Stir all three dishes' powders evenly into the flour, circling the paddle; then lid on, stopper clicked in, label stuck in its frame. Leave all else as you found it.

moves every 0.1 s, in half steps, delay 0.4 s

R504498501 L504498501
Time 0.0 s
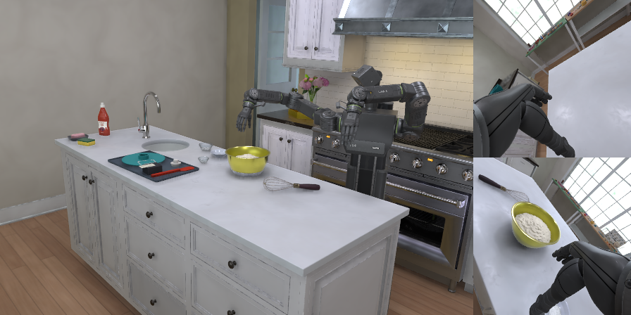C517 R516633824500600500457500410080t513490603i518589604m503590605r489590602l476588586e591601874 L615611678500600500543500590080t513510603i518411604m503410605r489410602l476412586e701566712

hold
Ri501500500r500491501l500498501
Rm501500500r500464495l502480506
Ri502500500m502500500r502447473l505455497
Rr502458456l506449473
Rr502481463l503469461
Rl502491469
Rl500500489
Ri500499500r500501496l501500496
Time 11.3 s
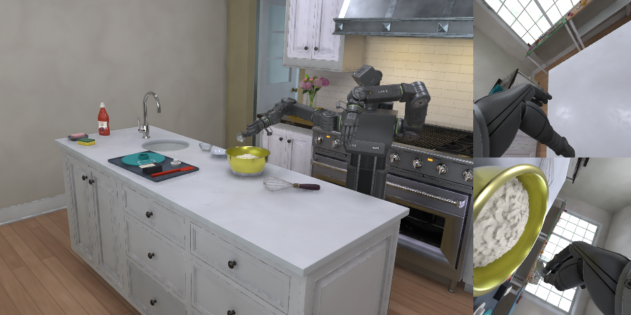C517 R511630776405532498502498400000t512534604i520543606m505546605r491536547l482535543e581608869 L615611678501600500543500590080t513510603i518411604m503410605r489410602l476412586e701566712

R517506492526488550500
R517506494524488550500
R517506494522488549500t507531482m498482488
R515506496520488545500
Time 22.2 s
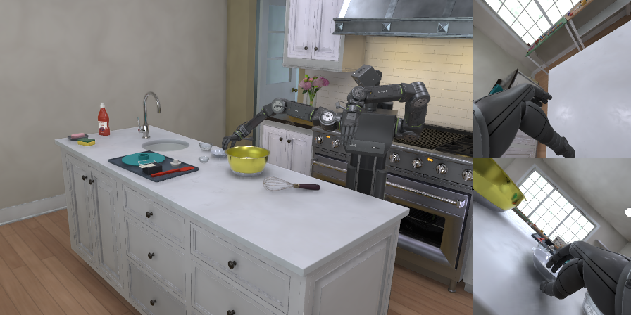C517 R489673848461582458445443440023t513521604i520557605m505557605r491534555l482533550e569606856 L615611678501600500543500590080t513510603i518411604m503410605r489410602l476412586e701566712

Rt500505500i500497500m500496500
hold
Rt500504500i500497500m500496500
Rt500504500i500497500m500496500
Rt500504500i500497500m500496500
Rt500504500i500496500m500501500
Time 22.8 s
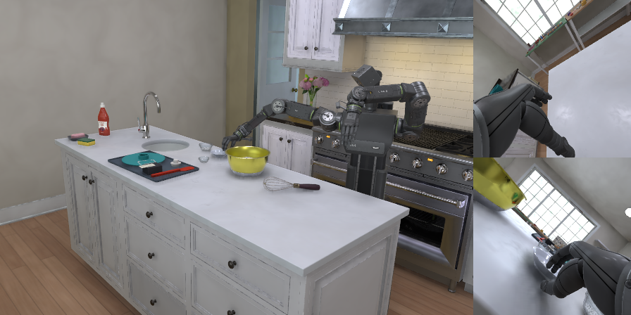C517 R489673848461582458444443440019t513524604i520556605m505555605r491534555l482533550e569606855 L615611678501600500543500590080t513510603i518411604m503410605r489410602l476412586e701566712

Rt500504500i500496500
Rt500504500i500498500
Rt500504500i500502500
Rt500504500i500502500
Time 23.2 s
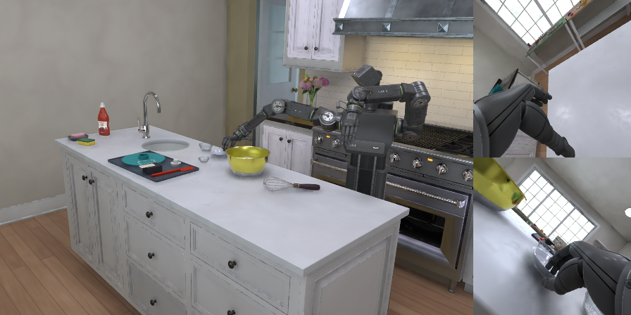C517 R489673848461582458445443440010t513529604i520553605m505551605r491534555l482533550e569606855 L616611678501600500543500590080t513510603i518411604m503410605r489410602l476412586e701566712

Rt500503499i500498500m500498500l501500500
Rt501512495i499491498m500494498r500500499l501500499
Rt503521488i498486495m499489495r500500498l501500498
R504496501500500502500t503523487i497485494m499489494
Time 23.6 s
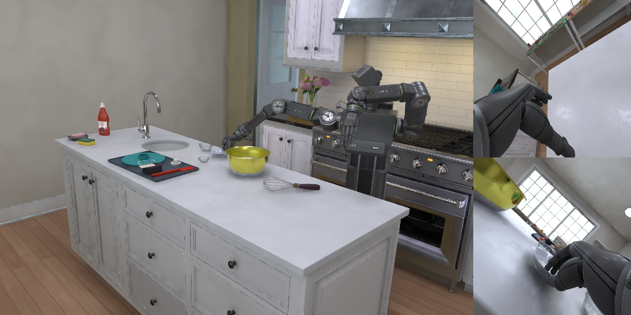C517 R489673848461582458444443440006t513533605i520551605m505553605r491534555l482533550e569606855 L615611678501600500543500590080t513510603i518411604m503410605r489410602l476412586e701566712

R504490503495500505500t503524487i497485494m499489495r500500498l501500498
R504480503488500511500t503524487r500500498l501500498
R506468503481500518500t504525486r500500498
R506456499475500523500i499485494m500489495r500500498l500500498e511512520
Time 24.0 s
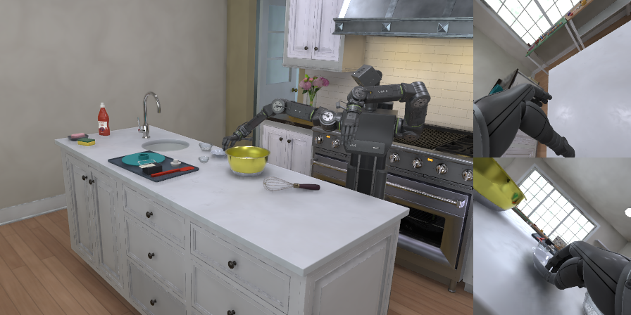C517 R489673848461582458444443440000t513538603i520550605m505550604r491534554l482533549e569606855 L615611678501600500543500590080t513510603i518411604m503410605r489410602l476412586e701566712

R508444483470496524500e522508529
R511434461470490524500t504523487i498483493m500487494r500500498l500500498e532502535
R515430435478482517500t504522488m500486492r500500498e530494532
R518430414484476512500t504523486i495483492m499484491r500501498l500501499e523486521
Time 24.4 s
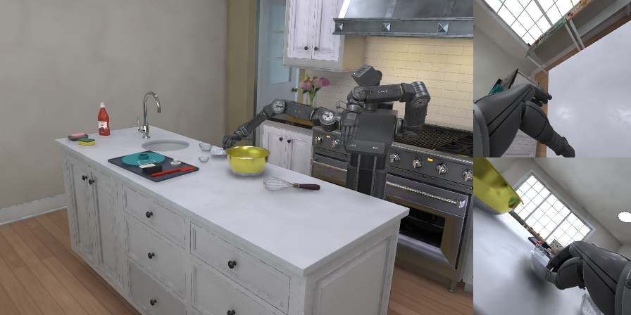C517 R489670848457577453448436443000t512539603i519550605m504549604r492534552l483533546e569606856 L615611678501600500543500590080t513510603i518411604m503410605r489410602l476412586e701566712

R520432400491474507500m498484490r500501498l500501499
R518434393493472505500i493485493m498483490
R518436393494472503500t506525485r500501499l500501499
R518436393494472503500
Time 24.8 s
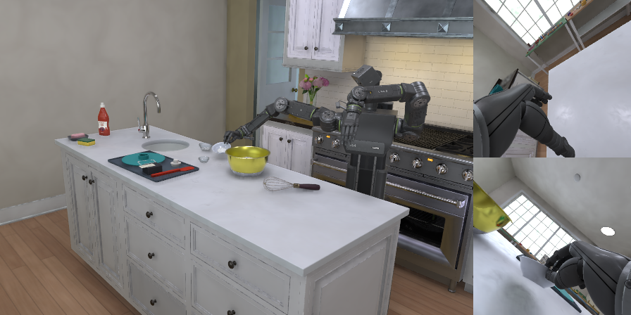C517 R490659841450561439460421453000t513540602i523548605m506551606r492534549l482533544e575606862 L615610678501600500543500590080t513510603i518411604m503410605r489410602l476412586e701566712

R518436393494472501500
R519436392494472501500
R519438392494472503500t507524486i497482492
R518440393494472503500
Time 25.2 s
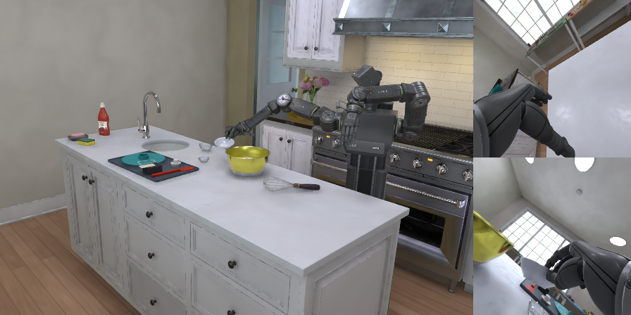C517 R493647823458557429471418451000t511539602i521549605m502551605r492535548l482534543e577601863 L615611678501600500543500590080t513510603i518411604m503410605r489410602l476412586e701566712

R517446405494474501500
R515454421496480501500
R511470451498488502500
R507484479498494502500i495482491
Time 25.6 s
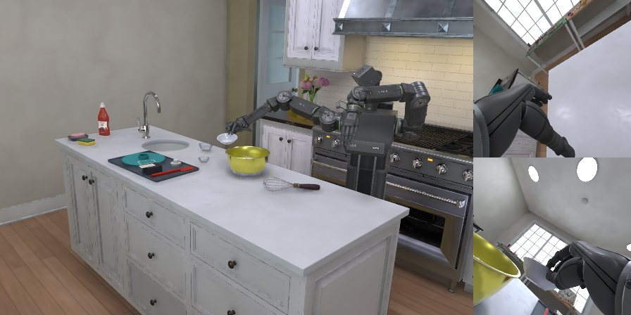C517 R496636803470554421481416450000t511539602i520549606m502550605r492536547l482535543e575598860 L615611678501600500543500590080t513510603i518411604m503410605r489410602l476412586e701566712

hold
hold
Rt506523487
hold
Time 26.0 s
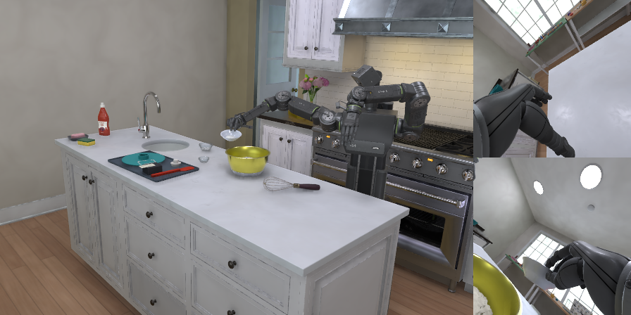C517 R498628788480552417488415449000t512539602i522549606m502550605r492536547l482535543e572598857 L615611678501600500543500590080t513510603i518411604m503410605r489410602l476412586e701566712

hold
R508496497506500515500t503523487m502489493
R515496494512500530500
R519496491516500543500
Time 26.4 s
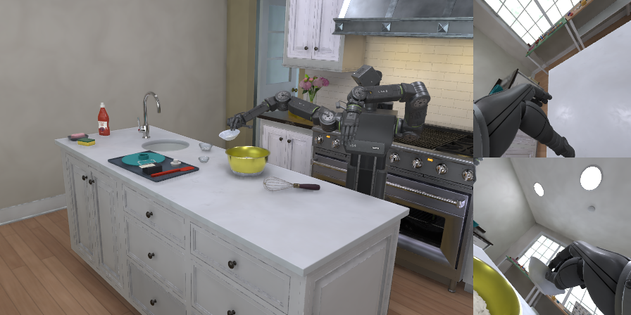C517 R498628788481551416489414450000t513539602i516551606m502548604r492536547l482535543e572598857 L615610678501600500543500590080t513510603i518411604m503410605r489410602l476412586e701566712

R521496491520500549500
R521496491519500551500
R523498491521500551500
R525500491521500551500t502522487i500479490
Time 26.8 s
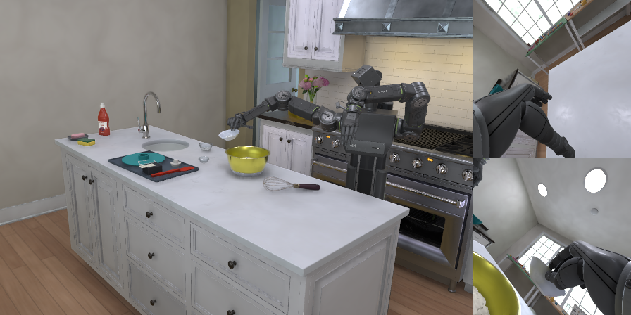C517 R499628787477553418495415447000t513539602i516551606m502547604r492536547l482535543e573597857 L615611678501600500543500590080t513510603i518411604m503410605r489410602l476412586e701566712

R525500491522500549500
R527500492522498549500
R528502490522498549500
R528506490521498551500t503524487i496483491m502486491
